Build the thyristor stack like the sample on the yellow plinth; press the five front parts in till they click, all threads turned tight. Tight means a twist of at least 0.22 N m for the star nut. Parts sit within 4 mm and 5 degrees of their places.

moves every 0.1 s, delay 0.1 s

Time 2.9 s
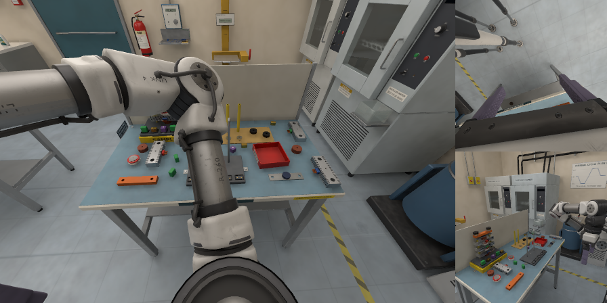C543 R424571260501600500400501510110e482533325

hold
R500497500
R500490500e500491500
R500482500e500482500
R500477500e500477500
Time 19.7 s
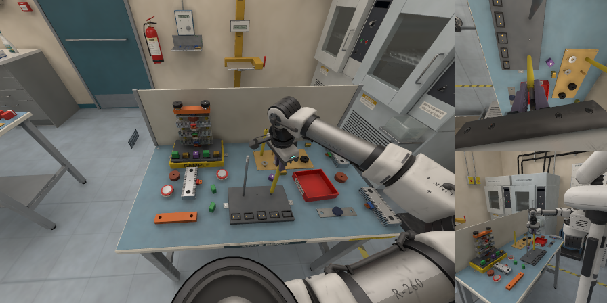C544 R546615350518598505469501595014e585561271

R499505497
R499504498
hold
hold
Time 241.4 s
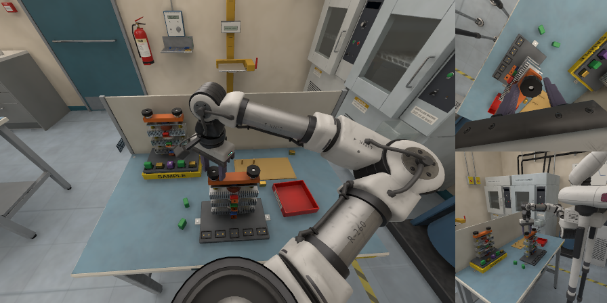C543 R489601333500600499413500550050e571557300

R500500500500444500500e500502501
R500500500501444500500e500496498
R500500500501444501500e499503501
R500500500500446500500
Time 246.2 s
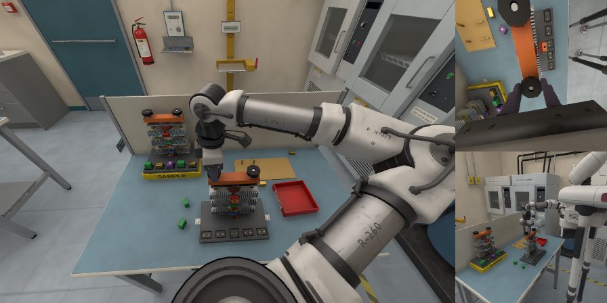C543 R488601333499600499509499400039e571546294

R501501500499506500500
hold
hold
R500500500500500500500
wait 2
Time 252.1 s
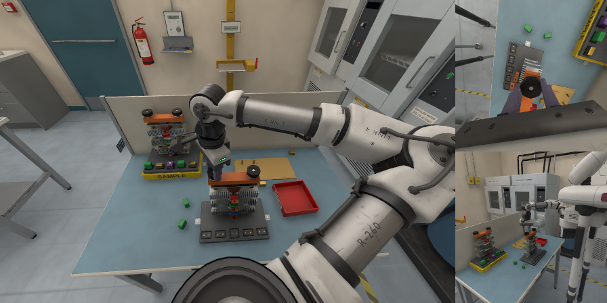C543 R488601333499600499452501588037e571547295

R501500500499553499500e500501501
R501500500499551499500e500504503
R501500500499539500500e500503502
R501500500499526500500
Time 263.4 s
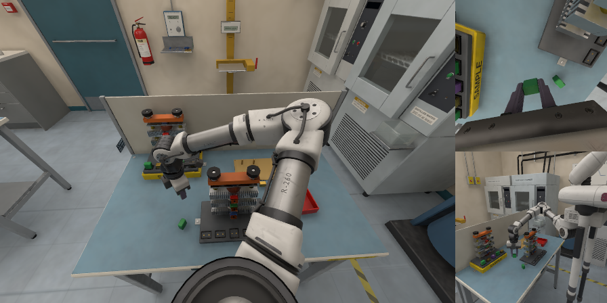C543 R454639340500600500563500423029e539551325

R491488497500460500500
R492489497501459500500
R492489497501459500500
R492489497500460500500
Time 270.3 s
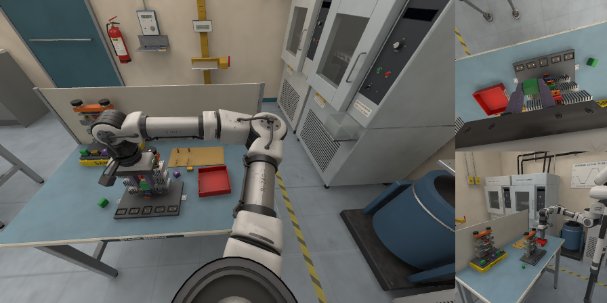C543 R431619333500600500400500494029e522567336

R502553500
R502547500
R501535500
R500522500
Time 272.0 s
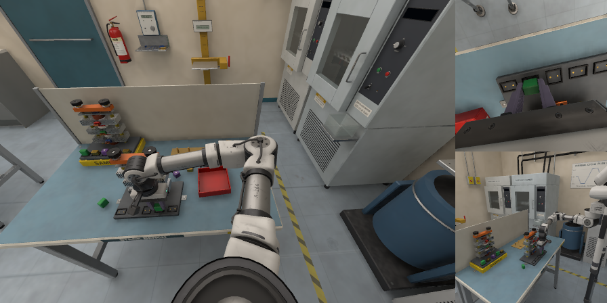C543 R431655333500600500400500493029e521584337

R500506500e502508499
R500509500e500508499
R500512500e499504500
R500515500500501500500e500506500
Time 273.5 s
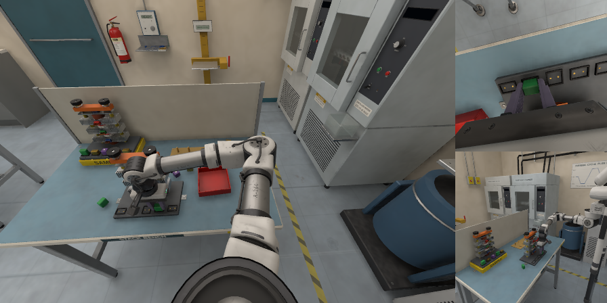C543 R431655333500600500400500493029e521584337

hold
hold
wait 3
R501499500500500501510
hold
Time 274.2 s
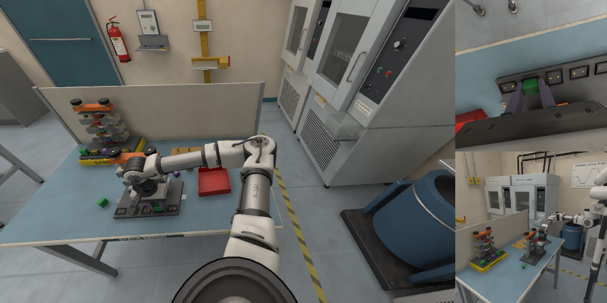C543 R431655333500600501400500493029e521584337

R501500500
hold
hold
hold
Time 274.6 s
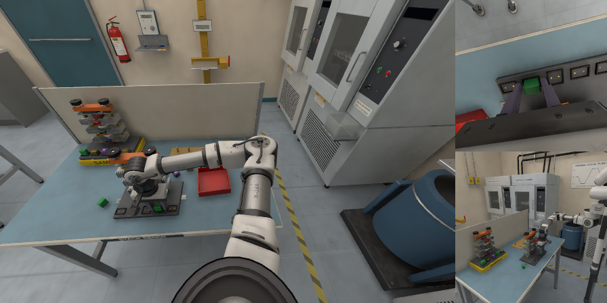C543 R431655333499600501400499493039e522584337

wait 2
R500489500500500500511
R500476500
R500460500
R500448500e501476500
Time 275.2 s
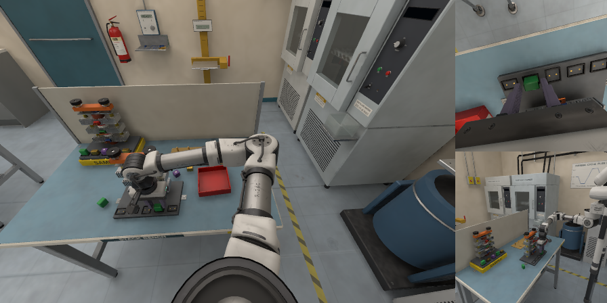C543 R431650333499600501400499493039e522582337

R500440499e500473499
R500439499e498470498
R500439499e497470497
R500436501e496468496
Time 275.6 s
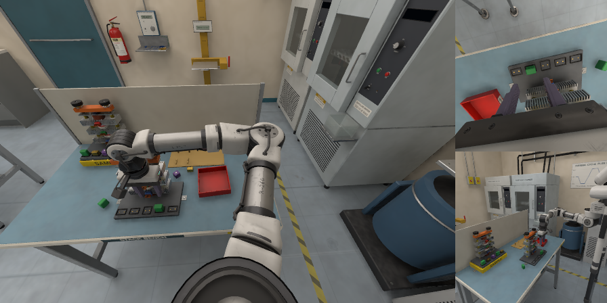C543 R431627333499600501400499494050e522571336

R504438506501500499500e498469495
R509442514502501499500
R517454528502502499500
R525468540503502500500
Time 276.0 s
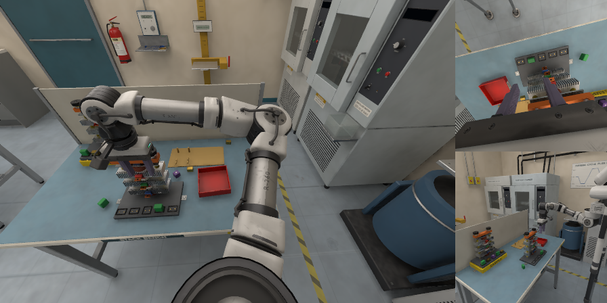C543 R433600336500600502400500494050e522558334

R530487549505502500500e523492490
R533502553505503499500e525488487
R534511554505503499500
R534513554506503499500
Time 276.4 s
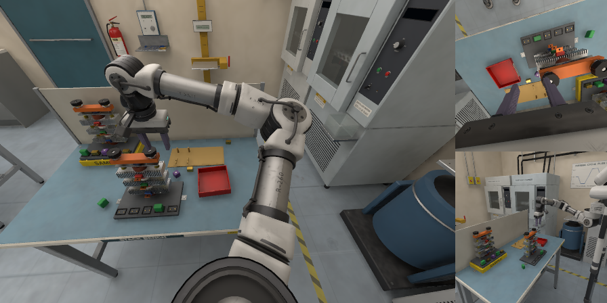C543 R445593355500600507400500497050e531553330

R534515554506502500500
R534515554506502500500
R534516554506503500500
R533516554506503500500
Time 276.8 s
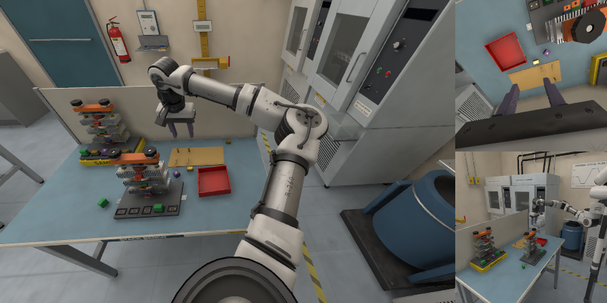C543 R460599378501599514400501501050e538556327

R533515554505502499500
R534515554505503499500
R533515554506503500500
R533515554506502500500
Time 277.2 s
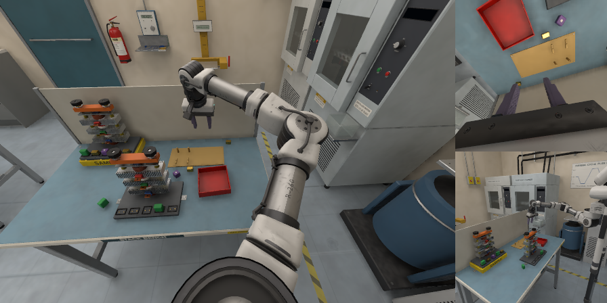C543 R475606400503598521400501505050e540561328

R533516554506502500500
R532520553506503500500
R529528549506503500500
R526536544505502500500
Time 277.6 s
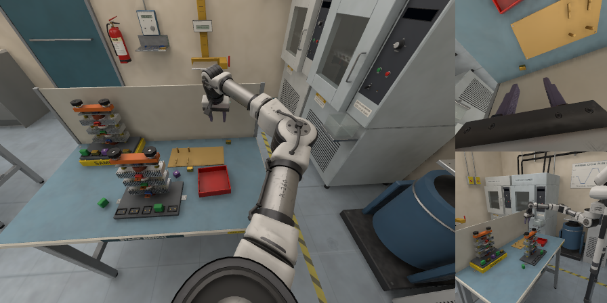C543 R489613423503596528400501509050e536566331

R521546536504501500500
R515554527504501500500
R508557517
R502554509
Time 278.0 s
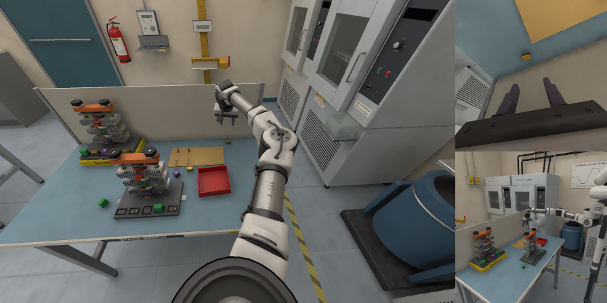C543 R499632438504594533401500511050e530576334

R499542503
R499528501
R499513500
hold
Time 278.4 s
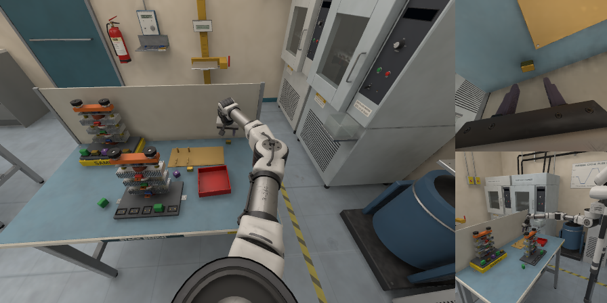C544 R500650440504594534401500512050e528585335

hold
hold
hold
R500506497500500501500
R501513494
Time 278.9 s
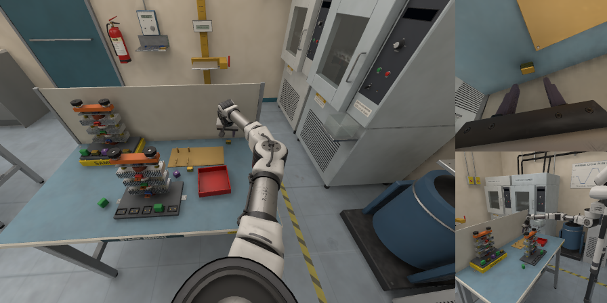C543 R500651440504594534401500511050e528586335

R501520494
R501522497
R500520499
R500514499
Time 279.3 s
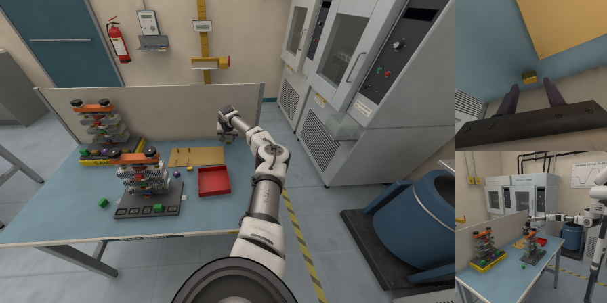C543 R500658438503594534401499511050e530589334

R500506500
hold
hold
hold
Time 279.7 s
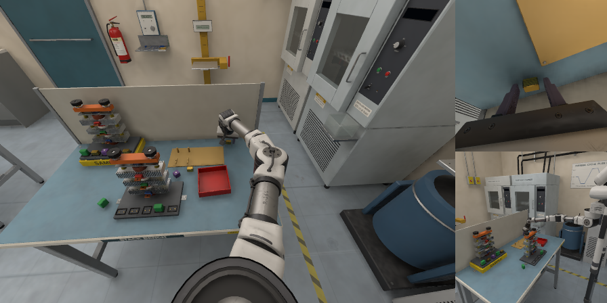C543 R500662438503594534401500511050e529591334

R500500500500501500467
hold
R500500500500500500500
hold
hold
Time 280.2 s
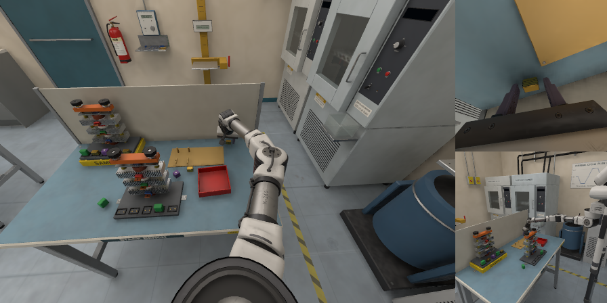C543 R500662438504594534401500512047e529591334

hold
hold
hold
R500494500
R500484499
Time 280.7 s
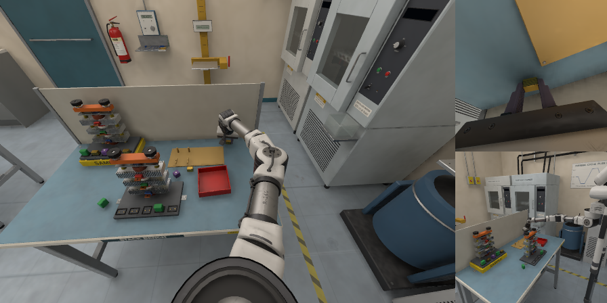C543 R500662438504594534401500512029e529591334

R497470494
R493458486500499500500e519482494
R486456473e525479492
R479464460499498500500
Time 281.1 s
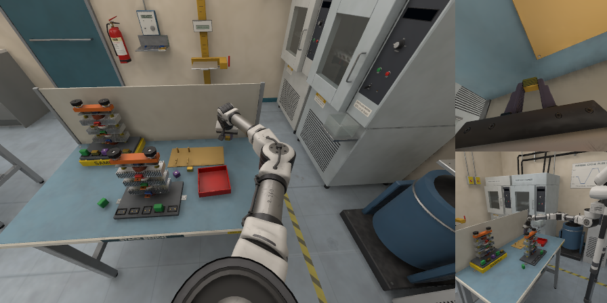C543 R499651435504594534401500511029e534586332

R474476450499497500500
R471484446499497500500
R470488444499497500500
R470489444498497500500e514491491
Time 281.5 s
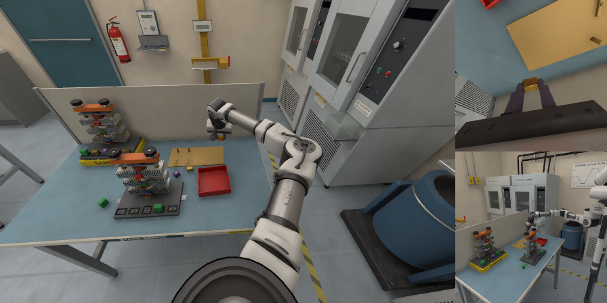C543 R488637416502594535400500508029e546578327

R470490444498497500500e510493493
R469490444499497500500e507493495
R469489444499497500500
R470488444499497500500
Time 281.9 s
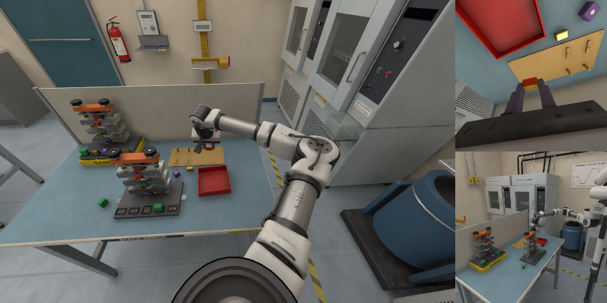C543 R476632393501594535400500504029e551574323

R470489444499497500500
R470489445499497500500
R469489445499497500500e488493507
R469489444499497500500e485493509
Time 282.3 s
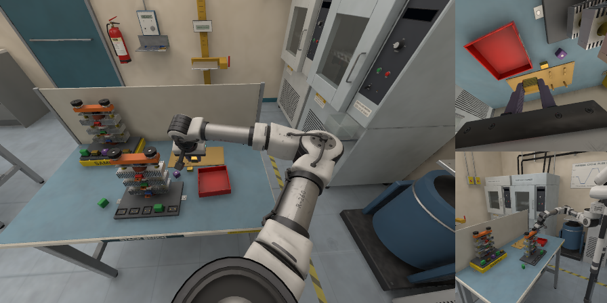C543 R463627370500594535400500500029e550569323

R469495445499498500500e480495512
R470505445499498500500
R473520452499497500500
R479537462
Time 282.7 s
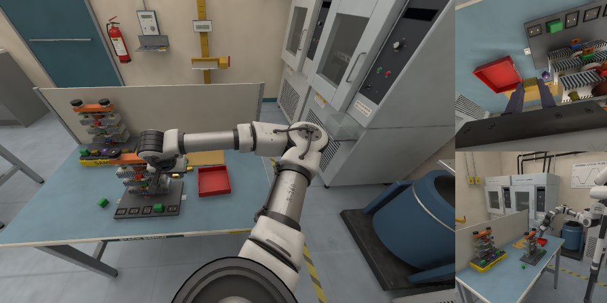C543 R450624347499594535400500496029e542567328

R486549475499499501500
R493553487e490529507
R498546495e495528504
R499533499
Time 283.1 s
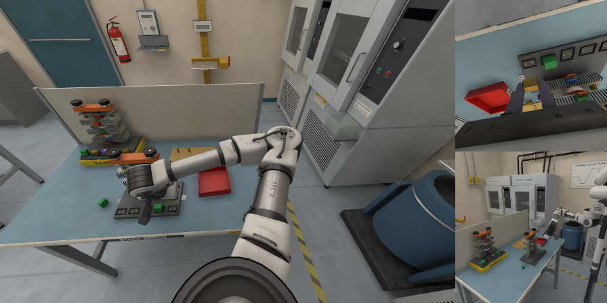C543 R444643335498594534400500494029e533575333

R499519500
R500507500
hold
hold
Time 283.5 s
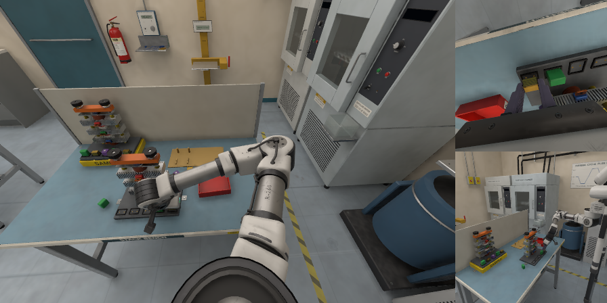C543 R443654335498594534400500494029e532581333

hold
hold
R500502501
R500504502500501500500
R500505501
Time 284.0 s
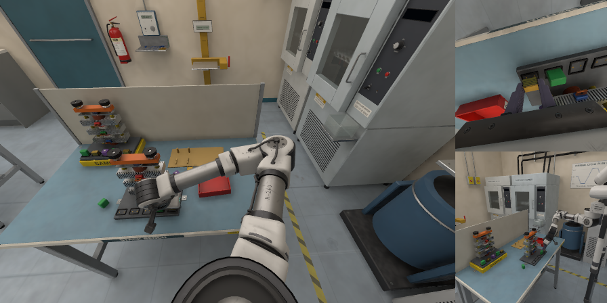C543 R443654335498594534400500494029e532581333

R500504500
R500505500
R500505500
R500508501
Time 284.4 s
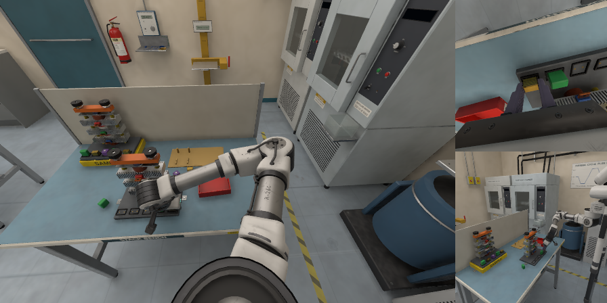C543 R443656335498594534400499495029e532582334

R500509501
R500512501
R500515501
R501516502
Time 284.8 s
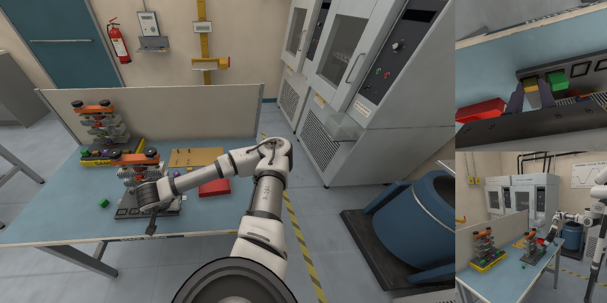C543 R443657335498593536400500495029e531583334

R501517502
hold
hold
hold
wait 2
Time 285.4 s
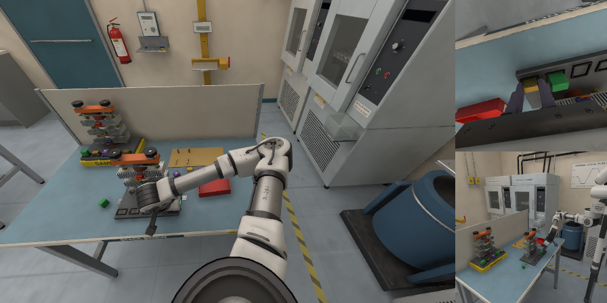C543 R443657335498593536400500495029e531583335

R501511501
R501506501
R501502501
R500499501
hold
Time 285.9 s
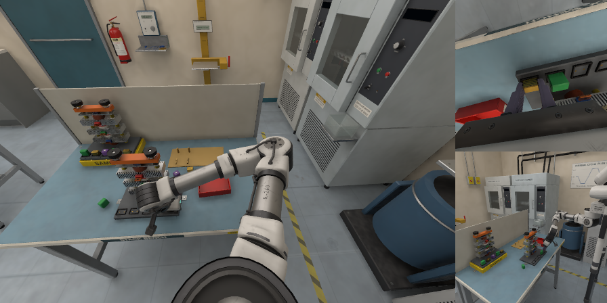C543 R443657335498594535400500495029e531582334

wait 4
R501499501499500501510
R501500501
hold
hold
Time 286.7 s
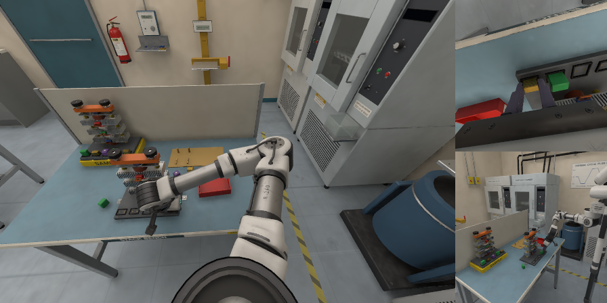C543 R443657335498594535400500494029e531582334

R500500501
hold
hold
hold
R500490500500500500504
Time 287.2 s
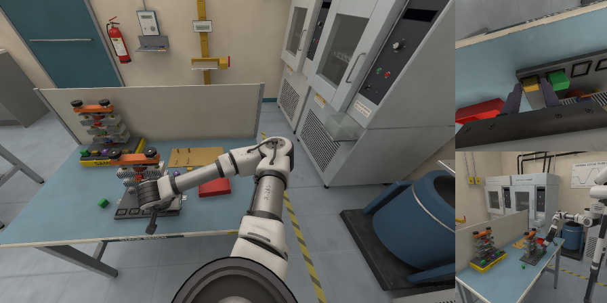C543 R443657335498594534400499494039e532582334

R500477500e502490500
R501462499
R501450499
R500443500e503472497
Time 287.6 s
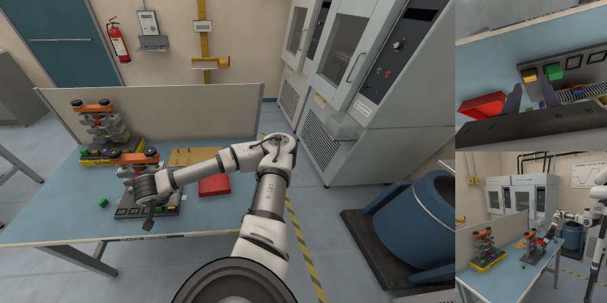C543 R443647335497594534400499495043e533577333

R499441500500500499500e501473497
R499440501e500471496
R499439502499501500500e501473495
R498440509497505503500
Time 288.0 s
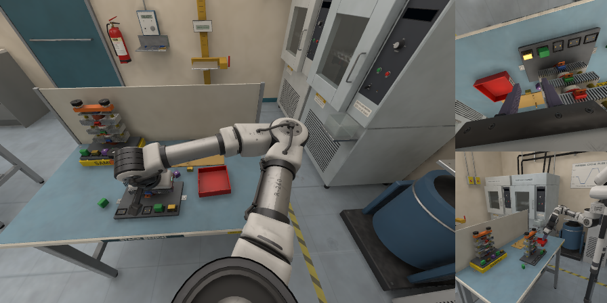C543 R443622335498594534400500495043e534565332

R497444517494509505500
R495454530488514508500
R493465540483518510500
R493480542482519509500
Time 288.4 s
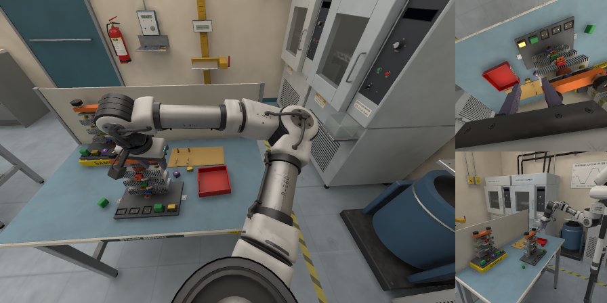C543 R442598342494597525401492507043e534558330

R494491537484517507500
R495498529487515506500
R496502526489513505500
R495509533486516504500
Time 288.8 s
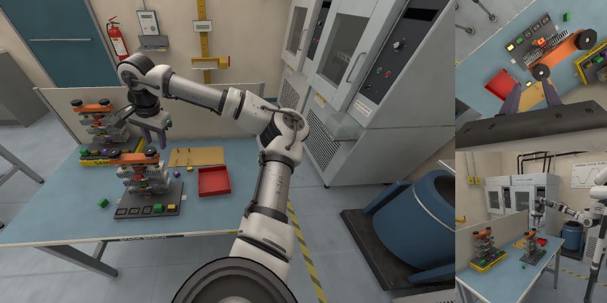C543 R440593357487599503407487535043e531561332

R494518540482519504500
R494532540482518504500
R495544534484515503500
R497554523489510501500
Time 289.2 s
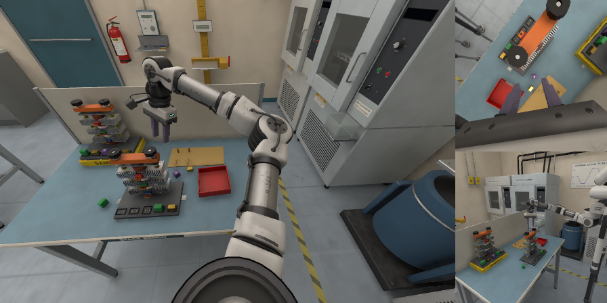C543 R438601372480596483420494559043e523568336

R498559513495506500500
R499561506499503500500
R500561502
R500558501
